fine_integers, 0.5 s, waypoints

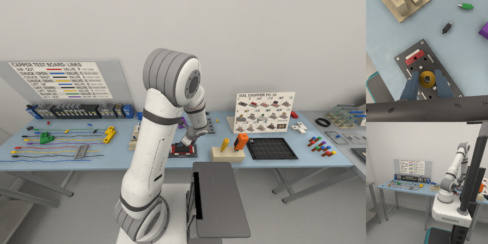R -71 -372 98, 40 -22 -89, -48 -88 0, 29. Base. Head -90 46. Camera -76 69 737, 0 -70 -72, -100 0 0
-7135,-37247,9801,28532,-7369,6902,2891,0,0,0,-15711,8004

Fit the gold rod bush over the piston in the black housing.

-7135,-37313,7791,28475,-7490,6884,0,3,-1,0,-15691,8003
